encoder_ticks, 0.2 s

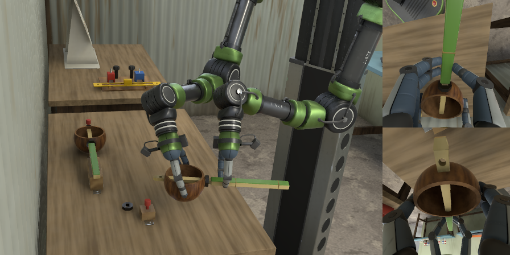R joints -11 19 80 37 -75 152, 566 -25 132, -27 24 -93, -71 -70 2, 107, tips 0 -61 146, 12 63 147, -12 62 147. L joints -29 7 101 -35 -96 -114, 484 57 142, -6 -3 -100, 71 70 -7, 15, tips 0 18 145, 12 -15 145, -12 -15 145. Torso joints 729. Base. Camera 1388 734 798, -68 -61 -41, -69 72 7
1928,2264,2953,2466,1189,3775,107,0,-61,146,12,63,147,-12,62,147,1713,2124,3194,1648,959,753,15,0,18,145,12,-15,145,-12,-15,145,729,0,0,2048

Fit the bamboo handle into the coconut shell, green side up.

1917,2256,2966,2463,1192,3787,92,0,-34,147,12,38,149,-12,39,149,1713,2125,3194,1648,959,753,1,0,-13,129,12,12,131,-12,11,132,729,0,0,2048
